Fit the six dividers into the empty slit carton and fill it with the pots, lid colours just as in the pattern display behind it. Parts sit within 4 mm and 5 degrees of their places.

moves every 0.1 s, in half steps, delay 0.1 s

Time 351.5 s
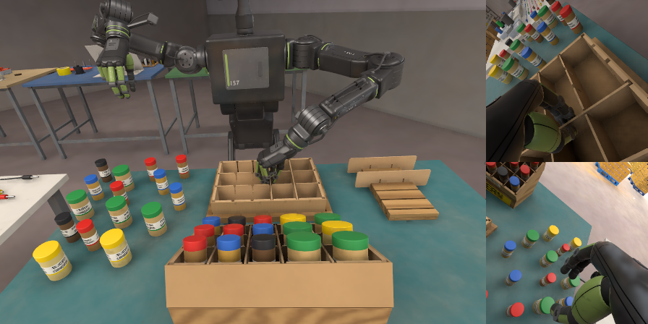C531 R416549439500600499495499400044t515517624i523576626m506577625r490540566l478539560e373518525 L514617412495600498600505496000t515461624i523446626m507446624r490457556l478458551e601551448

Lt500504500i500496500m500496500
Lt500506500i500493500m500493500r500501502l500501501
Lr500503503l501502505
Lm500496501r500502506l501501503
Lm499499501r500501504l501502504
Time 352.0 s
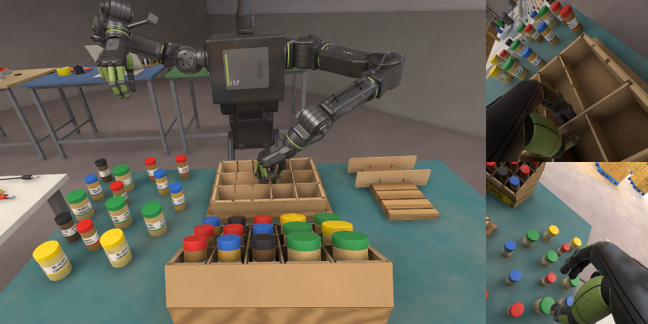C531 R416549439500600499495499400044t515517624i523576626m506577625r490540566l478539560e373518525 L514617412495600498600505496013t514467624i523439626m507439625r490460559l478460554e601551448

L502484502l501502503
L502456502r500500502
L510444502500496500500r500500502l500500502
L528456502500488498500r500500502
L558474501500472498500r500500502l500500501
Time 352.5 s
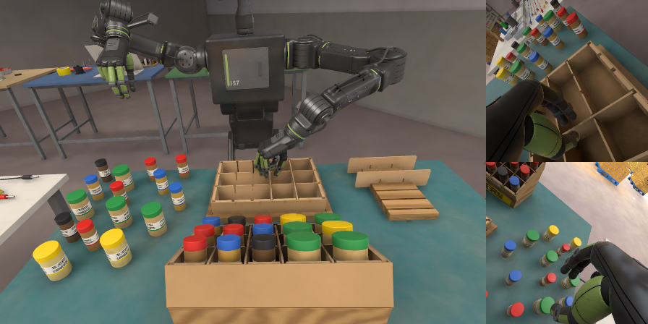C531 R415549439500600499495499400044t515517624i523576626m506577625r490540566l478539560e373518525 L516608412496600498600504500014t515468624i523439626m506439625r490460563l478461558e604547450

L590488500500456498500r500500502l501500502e569476561
L612498500502446500500r500500502e579478579
L622500500502440500500e573484587
L626500500502438498500
L626500502502438498500
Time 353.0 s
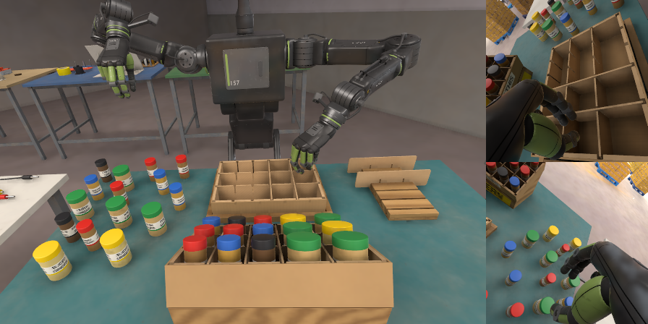C531 R416549439500600499495499400044t515517624i523576626m506577625r490540566l478539560e373519525 L545607411498600497588503548014t515468624i523439626m506439625r490460566l479462560e623543471

L624496500502438498500
L624500500504438498500
L626498498504438498500
L626498498502438498500
L624498498502438498500
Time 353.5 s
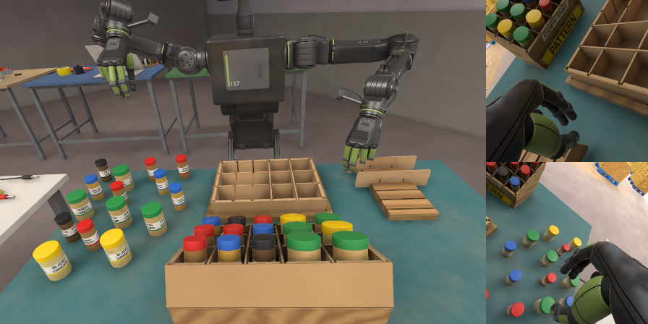C531 R416549439500600499495499400044t515517624i523576626m506577625r490540566l478539560e373519525 L583606411500600499542501591014t515468624i523439626m506439625r490460566l479461560e634546494

L620500498502440500500
L604502498502448500500
L580504499502460498500
L550502499502476498500
L522500498500490500500
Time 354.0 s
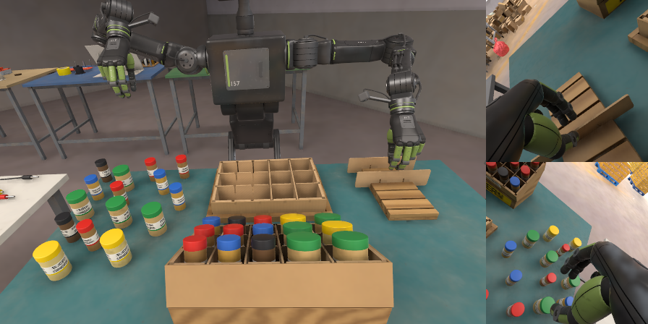C531 R416549440500600499495499400044t515517624i523576626m506577625r490540566l478539560e373519525 L604607411500600500507500600014t515468624i523439626m506439625r490460566l479461560e635547505

hold
hold
L498498502500500498500
hold
L498498500
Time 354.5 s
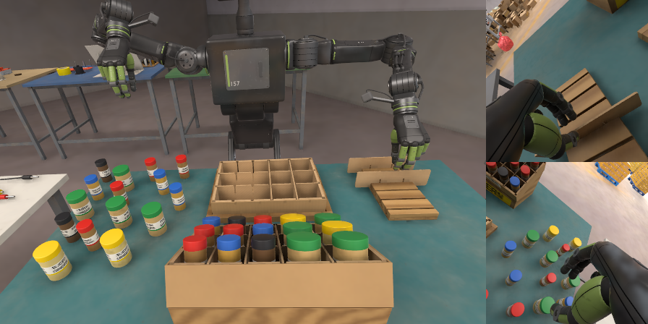C531 R416549440500600499495499400044t515517624i523576626m506577625r490540566l478539560e373518525 L605607411500600500505500600014t515468624i523439626m506439625r490460566l479461560e635547505

hold
L498510498
L496530498
L494540498
L496536500500498500500
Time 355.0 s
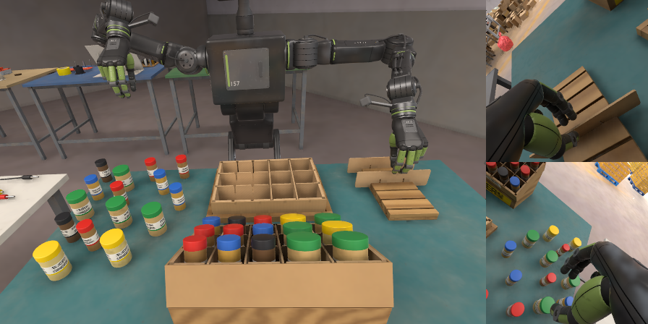C531 R416549440500600499495499400044t515517624i523576626m506577625r490540566l478539560e373518525 L604614410500600500506500600014t515468624i523439626m506439625r490460566l479461560e635548503

L500522500
L500508500
hold
hold
hold
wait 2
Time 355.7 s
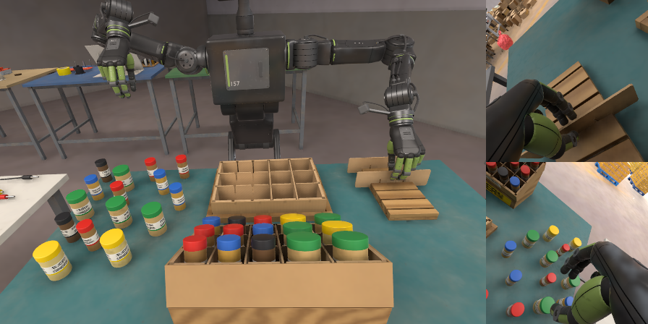C531 R416549440500600499495499400044t515517624i523576626m506577625r490540566l478539560e373518525 L604616410500600500505500600014t515468624i523439626m506439625r490460566l479461560e635548502

L498498500
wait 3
Lt500496500i500506500m500505500
hold
Li500506500m500505500
Lt500496501i500506500m500505500
Li500505500m500505500
Lt500495500i500504499m500505500
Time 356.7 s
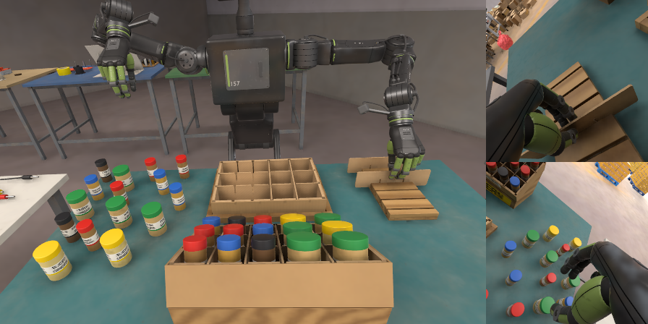C531 R416549440500600499495499400044t515517624i523576626m506577625r490540566l478539560e373518525 L604616410500600500505500600002t515463625i524446626m506446626r490460566l479461560e635548502

L498482502t501496498i500504498m500501499
L500452502t501491497i499505498m500502498r500500499l500499498
L494432500500502500500t501488496i498506498m500504497r500500497l501500497
L486434500500506500500t501489496l501500497
L460450501500518500500r500500497l501500497
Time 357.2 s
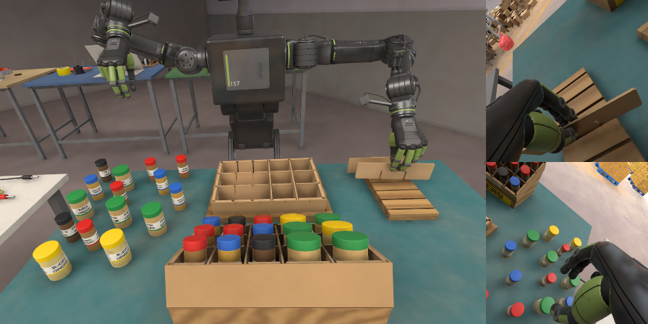C531 R416549440500600499495499400044t515517624i523576626m506577625r490540566l478539560e373518525 L603606410500600500506500600000t515461625i524448626m507447625r490460564l479461558e635547504

L426466501500534500500m499505498r500500497e498488476
L396480502500546500500l500500497e493484460
Re500498500 L378488502498552502500r500500497e489482446
L372496504498556502500
L372496504498556502500r500499497l500499498
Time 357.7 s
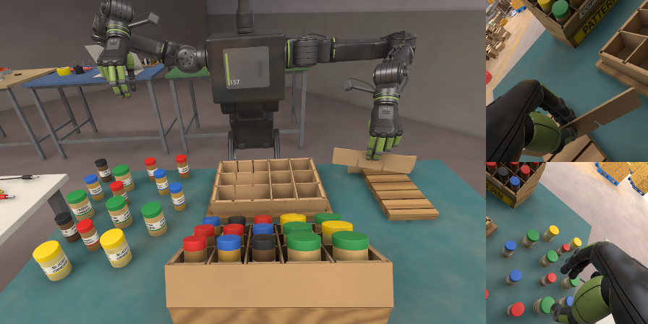C531 R416549439500600499495499400044t515517624i523576626m506577625r490540566l478539560e373518525 L575599411500600499547501588000t515462624i524448626m506447625r490460559l479461554e633543493

L370500504500556502500
L372498504500556502500e463482413
L372498504500556502500r500499498l500499499e452480409
L372498502498556502500
L372498504498556502500
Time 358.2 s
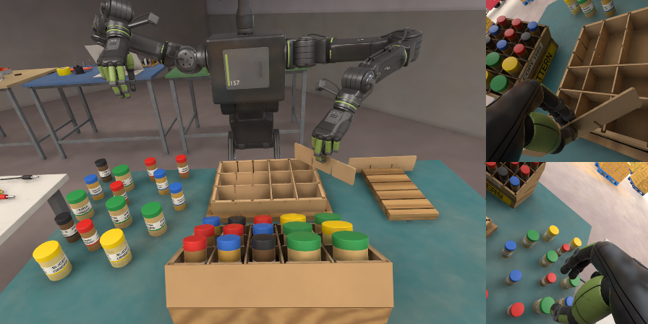C531 R416549439500600499495499400044t515517624i523576626m506577625r490540566l478539560e373518525 L540599412499600499585502553000t515462624i524448626m506447625r490458556l478459551e621539468

L374496504498556504500r499498499l500499499
L376498504500554504500e415506413
L378500504500554502500
L394500504498548502500
L420502503498536504500
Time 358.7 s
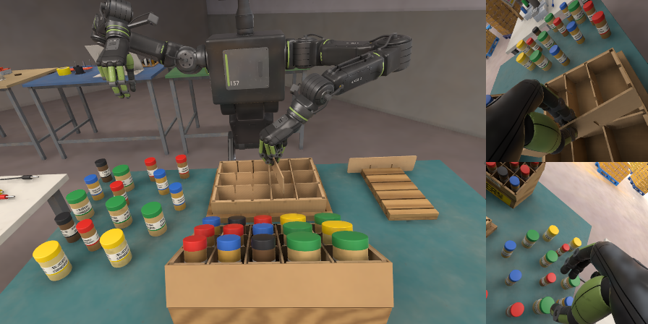C531 R415549439500600499495499400044t515517624i523576626m506577625r490540566l478539560e373518525 L507599412497600500600503505000t515462624i524448626m506447625r490457556l478458551e598542446

L452500503500522502500
L482500504
L498498502498502502500
hold
hold
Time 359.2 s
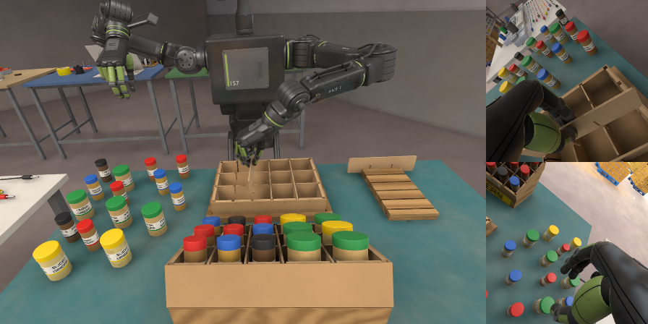C531 R416549439500600499495499400044t515517624i523576626m506577625r490540566l478539560e373518525 L500600412496600500600504495000t515462624i524448626m506447625r490457556l478458551e592544443

L502498502496492506500
L502498502492488510500
L504498502494492508500e514496508
hold
hold
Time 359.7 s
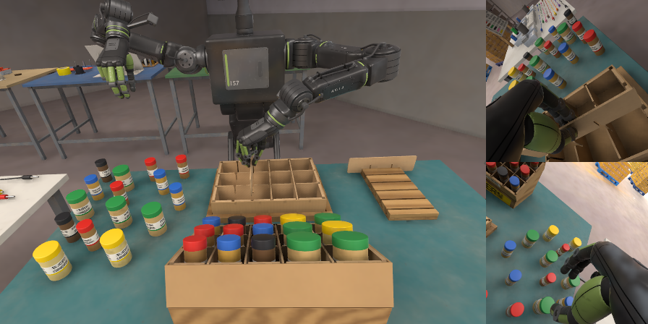C531 R416549439500600499495499400044t515517624i523576626m506577625r490540566l478539560e373518525 L500599412491600496600509501000t515462624i524448626m506447625r490457556l478458551e595544444

hold
hold
hold
L504498504
L506498504
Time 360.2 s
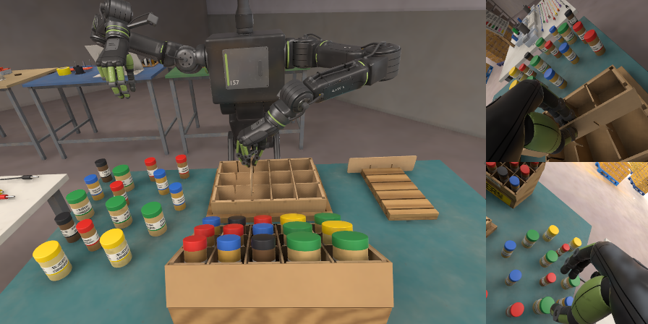C531 R416549439500600499495499400044t515517624i523576626m506577625r490540566l478539560e373518525 L500600412491600496600509500000t515462624i524448626m506447625r490457556l478458551e596544444

L504498502
hold
hold
hold
L500500504
L500502504498498500500
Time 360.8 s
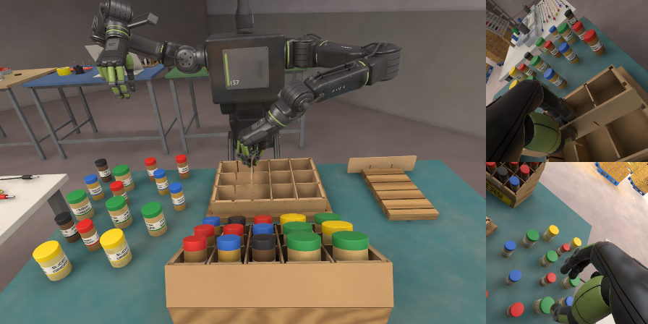C531 R415549439500600499495499400044t515517624i523576626m506577625r490540566l478539560e373518525 L500600412491600496600509500000t515462624i524448626m506447625r490457556l478458551e596544445

L500506504
L502508502498500500500
L502512502
L502510504496500500500
L502508506498500500500
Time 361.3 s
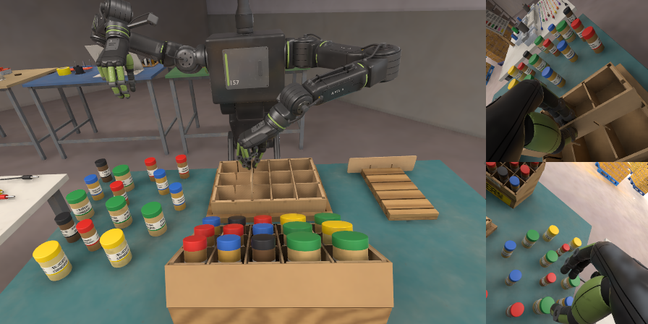C531 R416549439500600499495499400044t515517624i523576626m506577625r490540566l478539560e373518525 L500603413491599494600509501000t515462624i524448626m506447625r490457556l478458551e596545445

L502504506
L502504502504500500500
L502506500506500500500m500506497
L502508498506500500500
L502510498506500500500
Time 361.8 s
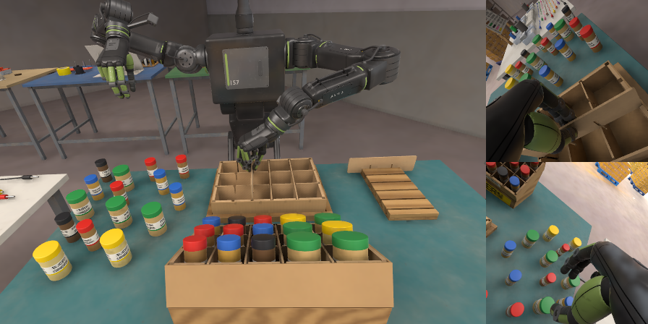C531 R416549439500600499495499400044t515517624i523576626m506577625r490540566l478539560e373518525 L500605413492600498600508501000t515462624i524449626m507448625r490457556l478458551e595547444

hold
L502500500
hold
hold
L502502500t502487496i499506498
L500508500t503480492i498510496m499510494r500500501l501500501
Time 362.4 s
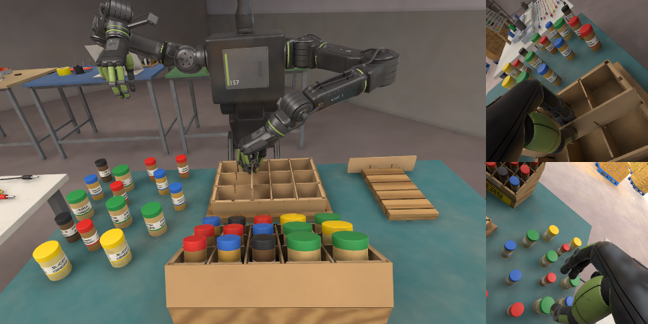C531 R416549439500600499495499400044t515517624i523576626m506577625r490540566l478539560e373518525 L500606412492600499600508501000t515462624i524449626m507448625r490457556l478458551e595548444

L500520500t504477491i497511496m498511494
L502528502i496511495
L502534502r500500499
L502534502l500500499e492512496
L502528502
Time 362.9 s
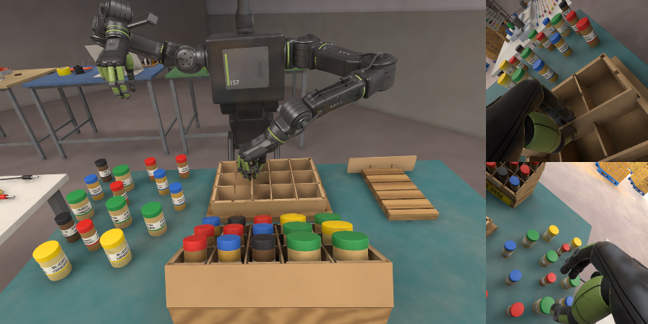C531 R416549439500600499495499400044t515517624i523576626m506577625r490540566l478539560e373518525 L500614412492600499600508501000t514461624i522449626m504448625r490457556l478458551e593552444

L502516502
L502508502
hold
hold
Lt503483494i499509497m501509496
Lt501494498i500503499m501503499
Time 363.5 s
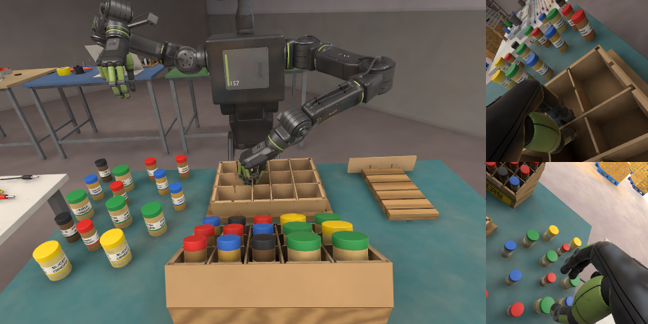C531 R416549439500600499495499400044t515517624i523576626m506577625r490540566l478539560e373518525 L500617412492600499600508501000t514461624i523449626m504448625r490457556l478458551e593553443

Lt500501500i500499500m500499500
Lt500503500i499496500m499497500
Lt500505500i500494500m499495500
Lt501507500i500490500m500492500r500502504l500501504
Lt501504500i501493500m502494500r500501504l500501503
Lr500502507l501502506
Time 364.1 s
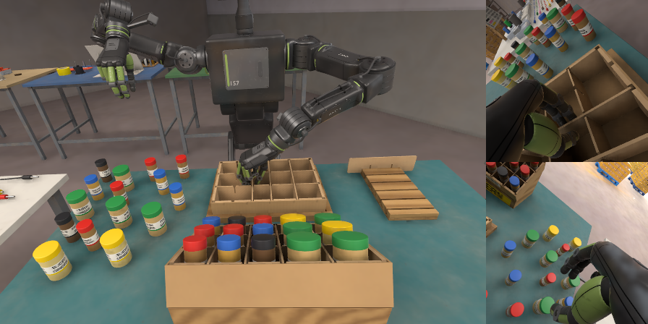C531 R415549439500600499495499400044t515517624i523576626m506577625r490540566l478539560e373518525 L500617412492600499600508501014t514468624i523439626m504440625r490459559l478459553e593553443

L502492502t501499500m502499500l500500503
L502466502r500500504l500500503
L504442502r500500502l500500502
L514442504500496498500r500500502
L532458507500488498500
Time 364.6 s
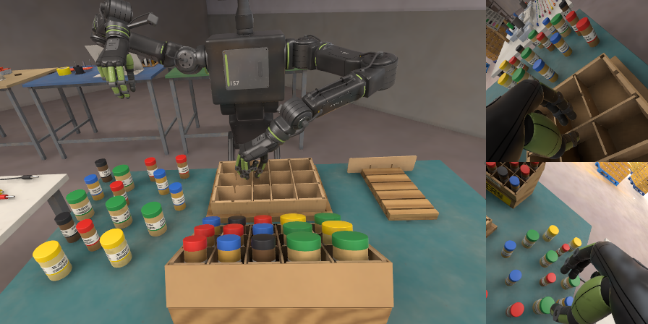C531 R415549439500600499495499400044t515517624i523576626m506577625r490540566l478539560e373518525 L502607413492600499600508503014t515468624i523438626m506439625r490459565l478460558e595548444

L566476513500474498500r500500502l501500501e559468537
L596486518500460498500e583466561
L618492522502452498500e591470578
L628496526502448498500l500501501
L630496524502446498500
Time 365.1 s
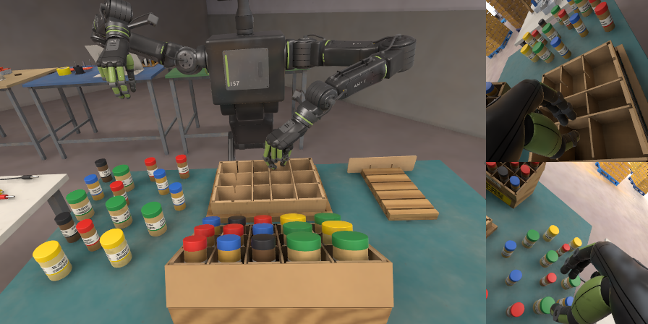C531 R416549439500600499495499400044t515517624i523576626m506577625r490540566l478539560e373518525 L527604417494600496592506538014t515468624i523438626m506439625r490459566l479460559e617541462

L630500524504446496500
L630500524504448496500
L630500524502448496500
L630498524502446498500
L630498522504446498500
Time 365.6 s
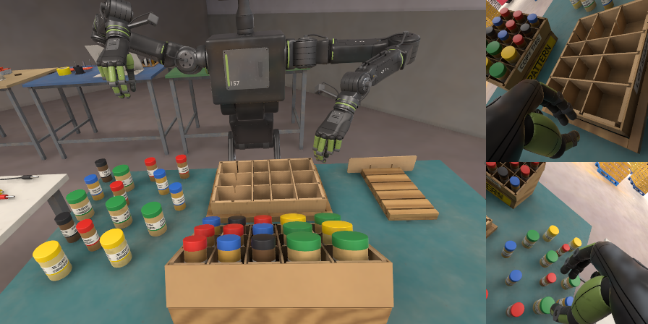C531 R416549439500600499495499400044t515517624i523576626m506577625r490540566l478539560e373518525 L562604423497600497563504578014t515468624i523438626m506439625r490459566l478461560e634545495

L630500522504446496500
L630500522504446496500
L628502520504448498500
L620506518504450498500e495518578
L594512514504460498500e495518554
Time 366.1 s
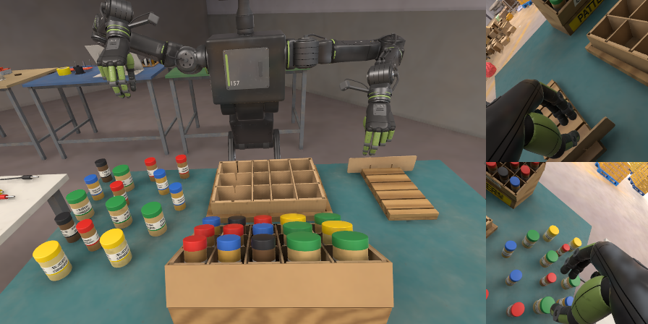C531 R416549440500600499495499400044t515517624i523576626m506577625r490540566l478539560e373518525 L597605429500600499518501598014t515468624i523438626m506439625r490459566l478461560e635550521

L566516509502474500500
L534512505502486498500
L510504502
hold
hold
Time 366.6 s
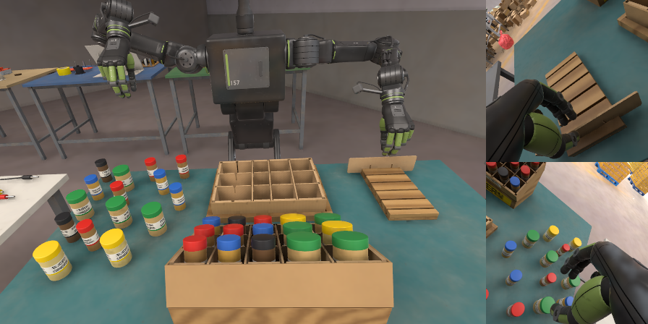C531 R416549440500600499495499400044t515517624i523576626m506577625r490540566l478539560e373518525 L606607431500600500505500600014t515468624i523438626m506439625r490459566l478461560e635551526

hold
hold
L498500496
L496500496
hold
hold
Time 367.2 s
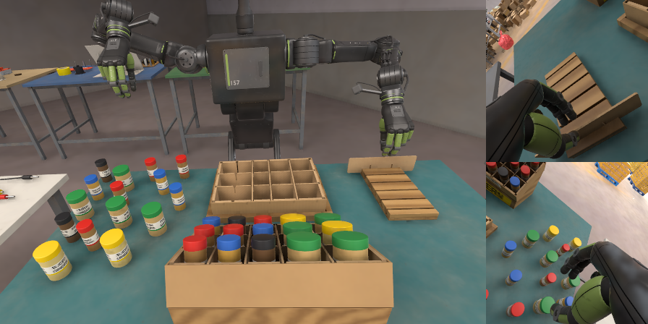C531 R416549440500600499495499400044t515517624i523576626m506577625r490540566l478539560e373518525 L605607431500600500505500600014t515468624i523438626m506439625r490459566l478461560e635551525

hold
L498518500
L498538500
L498540498
L498532498
L500518500
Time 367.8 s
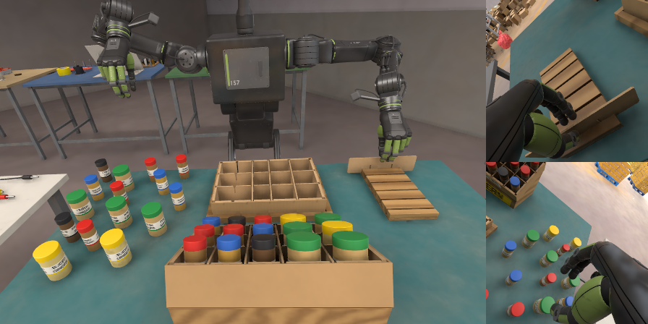C531 R416549440500600499495499400044t515517624i523576626m506577625r490540566l478539560e373518525 L605614431500600500506500600014t515468624i523438626m506439625r490459566l478461560e635550523

hold
L500498500
hold
Lt500495500i500506500m500505500
hold
Lt500495500i500507500m500505500
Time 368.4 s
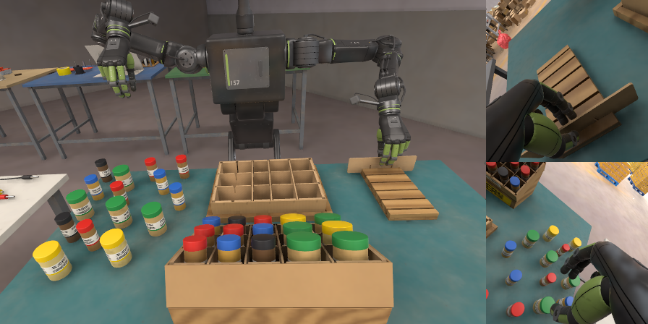C531 R416549440500600499495499400044t515517624i523576626m506577625r490540566l478539560e373518525 L605616431500600500505500600009t515465624i524441626m506441625r490459566l478461560e635550523

Lt500495500i500507500m500505500
Lt500496500m500505500
Lt500498500i500503499m500503500
Lt500495498i499504498m500501499r500500499l500500499
Lt501490496i499505498m500502498r500500497l501500497
